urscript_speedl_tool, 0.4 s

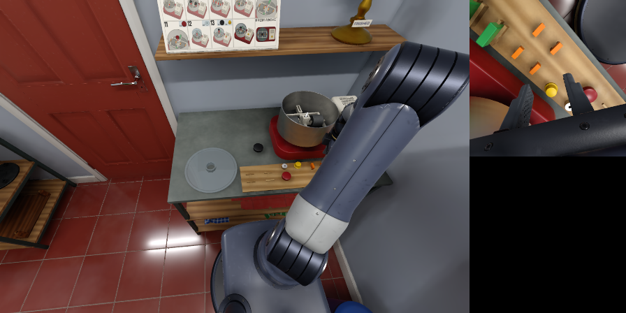R 380 619 430, 0 100 -1, -38 -1 -93, 42. Base. Camera 773, 0 82 57, 100 0 0

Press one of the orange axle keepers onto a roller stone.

speedl(in_tool([0.015, 0.060, 0.156, -0.01, -0.02, -1.03]), a=5)
rq_move(157)
set_base([0.000, 0.000, 0.000])
